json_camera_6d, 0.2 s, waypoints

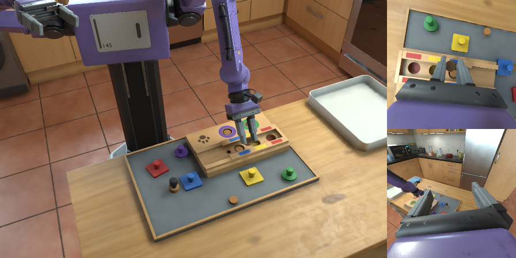R -356 -273 944, 74 53 -41, -64 39 -66, 94. L 175 30 1145, 23 96 18, -93 27 -24, 27. Camera 901, -4 -74 -67
{"right": {"position": [-0.356, -0.273, 0.944], "rotation": [0.193, -0.751, -0.632, -0.640, 0.392, -0.661], "gripper": 0.094}, "left": {"position": [0.175, 0.030, 1.145], "rotation": [0.282, 0.108, -0.953, -0.931, 0.271, -0.245], "gripper": 0.027}}

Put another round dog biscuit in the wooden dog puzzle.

{"right": {"position": [-0.356, -0.273, 0.944], "rotation": [0.194, -0.750, -0.632, -0.642, 0.390, -0.660], "gripper": 0.094}, "left": {"position": [0.204, 0.015, 1.177], "rotation": [0.293, 0.112, -0.950, -0.926, 0.280, -0.253], "gripper": 0.024}}
